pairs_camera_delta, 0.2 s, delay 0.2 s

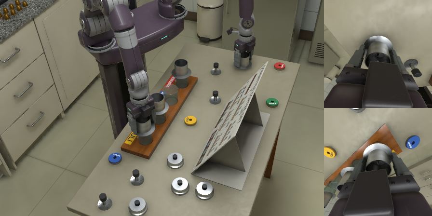R -72 64 1467, 6 73 68, -81 43 -39, 77. L 397 -232 1863, 6 74 67, -81 43 -40, 73. Base. Camera 1137, -7 -74 -67

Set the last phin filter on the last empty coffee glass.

R: position x=+0 y=-2 z=-2 rotation rx=+0.0 ry=+0.0 rz=-0.1 grip=+2 | L: position x=+0 y=+0 z=+0 rotation rx=+0.0 ry=+0.1 rz=+0.0 grip=-25 | base forward=+0 left=+0 turn_left=+0.0
